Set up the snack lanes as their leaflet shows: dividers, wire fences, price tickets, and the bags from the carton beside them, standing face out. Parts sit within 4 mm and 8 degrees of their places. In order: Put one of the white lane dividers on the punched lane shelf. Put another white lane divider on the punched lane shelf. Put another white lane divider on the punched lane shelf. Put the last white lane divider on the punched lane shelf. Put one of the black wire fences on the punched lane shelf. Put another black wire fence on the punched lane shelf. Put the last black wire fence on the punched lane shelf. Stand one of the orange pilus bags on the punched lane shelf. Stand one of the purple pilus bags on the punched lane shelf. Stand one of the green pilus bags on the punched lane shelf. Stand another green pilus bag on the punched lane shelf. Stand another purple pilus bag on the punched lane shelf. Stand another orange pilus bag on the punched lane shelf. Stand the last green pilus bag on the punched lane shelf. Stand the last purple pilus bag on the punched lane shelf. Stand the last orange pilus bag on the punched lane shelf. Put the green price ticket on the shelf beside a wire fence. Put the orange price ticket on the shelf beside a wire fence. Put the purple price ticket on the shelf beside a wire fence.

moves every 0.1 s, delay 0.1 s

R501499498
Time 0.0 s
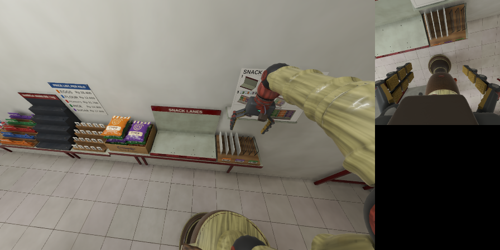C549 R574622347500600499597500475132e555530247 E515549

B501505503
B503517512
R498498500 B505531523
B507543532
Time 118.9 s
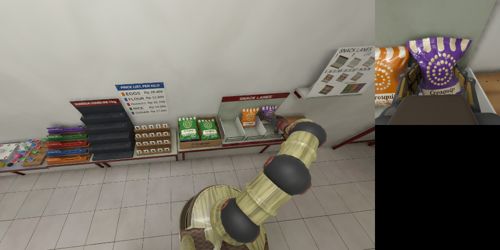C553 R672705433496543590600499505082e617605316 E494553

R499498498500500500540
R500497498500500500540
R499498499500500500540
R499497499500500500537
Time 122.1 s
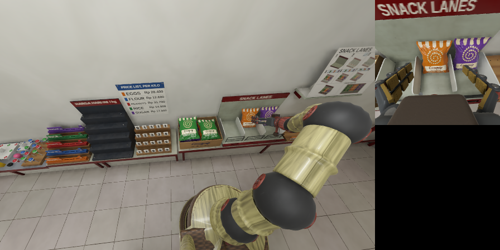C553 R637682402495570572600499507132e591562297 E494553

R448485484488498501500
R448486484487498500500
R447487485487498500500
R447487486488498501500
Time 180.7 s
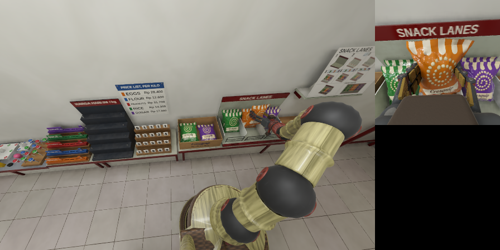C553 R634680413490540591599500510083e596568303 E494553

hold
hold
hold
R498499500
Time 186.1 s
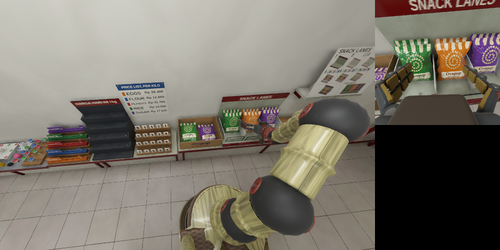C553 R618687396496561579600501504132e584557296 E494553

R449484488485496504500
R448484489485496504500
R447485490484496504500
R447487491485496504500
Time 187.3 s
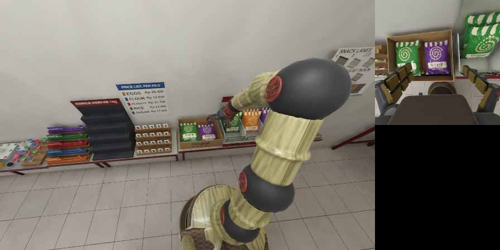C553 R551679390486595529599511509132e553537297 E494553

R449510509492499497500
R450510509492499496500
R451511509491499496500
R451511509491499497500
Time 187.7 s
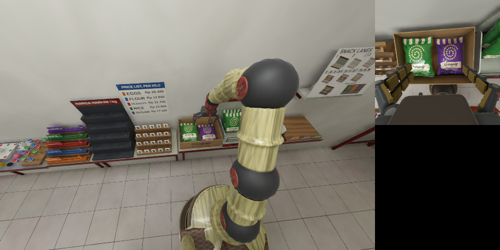C553 R529684394493599515599505510132e542543307 E494553

R453511509492499497500
R460508507493499497500
R470506505495499498500
R485502502498500500500
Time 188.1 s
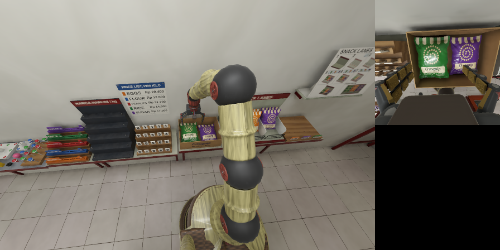C553 R509689398500600502599500510132e531552318 E494553

hold
R502497499500500501500
hold
hold
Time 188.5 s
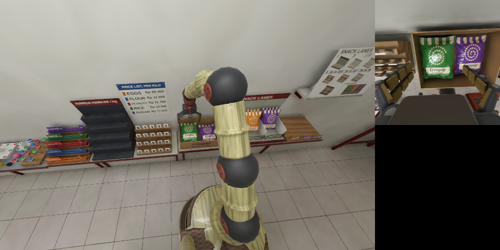C553 R505690399501600500599499510132e528554320 E494553

R500499499
hold
R502498498
R503498499
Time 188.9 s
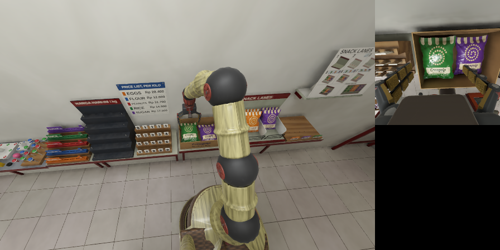C553 R505690399501600500599499510132e528554320 E494553

R503499499
hold
hold
hold
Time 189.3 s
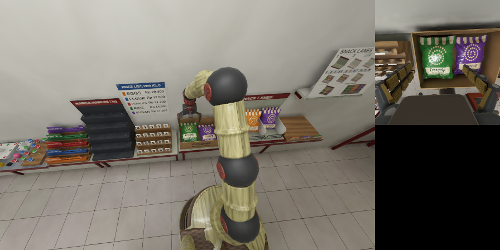C553 R506690399500600500599500510132e528554320 E494553

R500510501494500501500
R500523502488500502500
R500534504487500502500
R500535504490500502500
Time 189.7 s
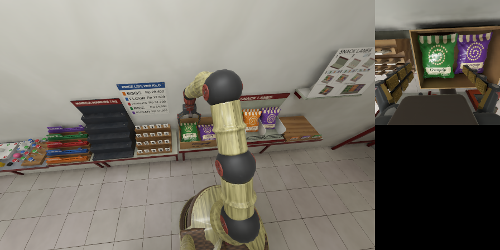C553 R505695400499600491599502510132e527560327 E494553

R500533500494500502500
R501529498498500501500
R501527497
R501527498
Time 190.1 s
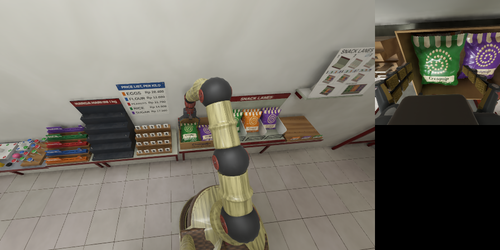C553 R505710400497598480599505510132e526572336 E494553

R501527499
R501523500501500500487
R501511500501500499500
R501499499501500498475
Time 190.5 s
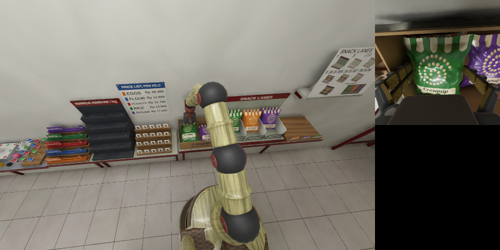C553 R505722400497598480599505510132e525579341 E494553

R501494498501500498500
R501494498500500498463
R502496499500500498500
R502497500
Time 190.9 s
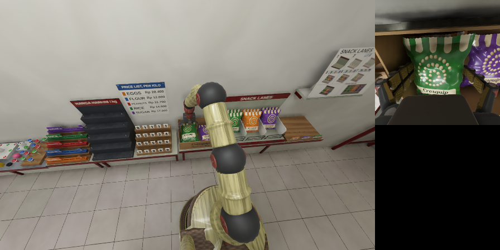C553 R505721400500598481599502510124e524579341 E494553

R501497499500500499500
R501498499500500499490
R501499499500500500490
R502499498500500500490
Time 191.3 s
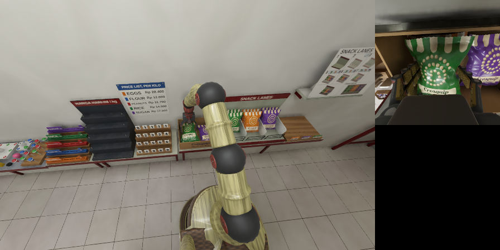C553 R505721400501598481600501510096e524578340 E494553

R502499498500500500490
R502499499500500499490
R502499499500500499490
R501499499500500500490
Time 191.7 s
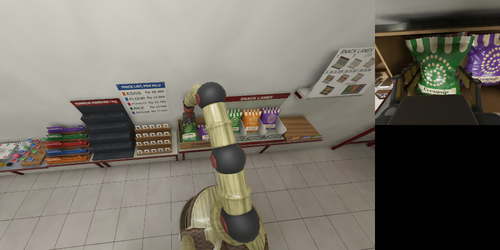C553 R505721400501598481600501510096e524578341 E494553

hold
R502500498
R502500498500500499490
hold
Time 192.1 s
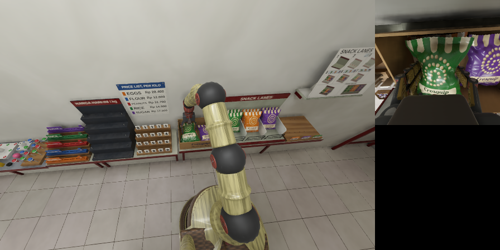C553 R505721400501598481600501510086e524578341 E494553

hold
hold
hold
R502483498500499500496
R502466498500499500509
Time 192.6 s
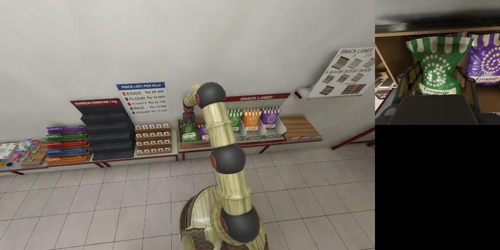C553 R505721400501598481600501510083e524579341 E494553

R501454499
R501450499
R502448499500500500500
R505449498501501501500
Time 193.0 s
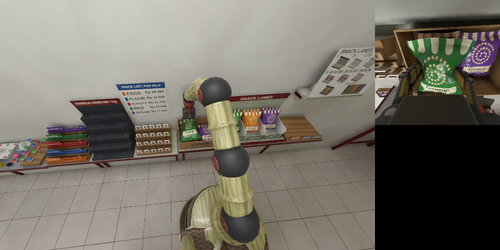C553 R505704400501598481599501510081e526568334 E494553

R515453495505501503500
R526458490509501505500
R536468485512502508500
R542478483514503509500
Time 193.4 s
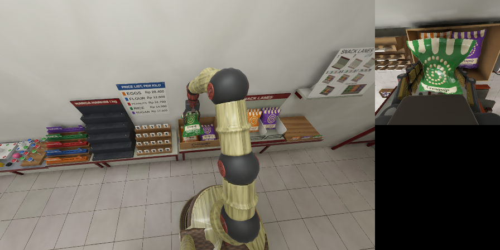C553 R511684397497599489599504509083e533554320 E494553

R544484483514503509500
R543485484515502509500
R543485485515502508500
R544486485516502507500e523484469
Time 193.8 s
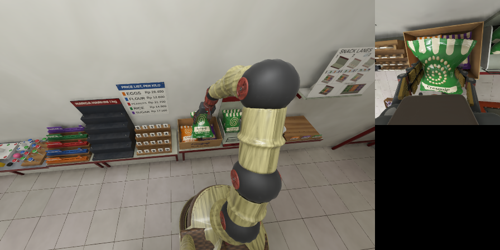C553 R526678392484598509598515508083e545541303 E494553

R545487488516502506500e521487473
R546490491517502504500e519492478
R545492495517502501500e516497482
R543494497517502499500
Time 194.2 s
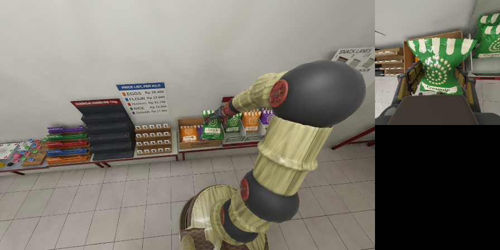C553 R547672387473589537596525510083e554535290 E494553

R542496500517502498500
R542498502518502497500
R540499505518502495500
R539500507518503494500
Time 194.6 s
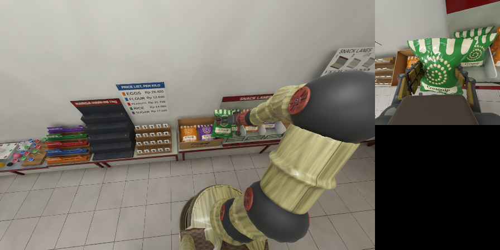C553 R566671387476577559597521513083e560537284 E494553

R539500509518503493500
R538501509518503493500
R536502510518503493500
R534505511518503494500e522526518
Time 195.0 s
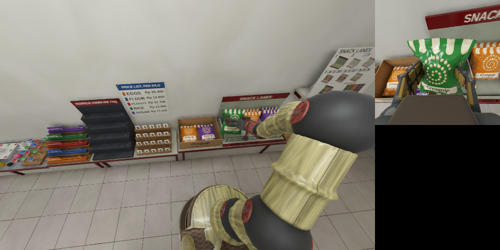C553 R583672391484560578599509513083e566545284 E494553

R524513513515502496500
R512519515512501498500
R502513510508501499500
hold
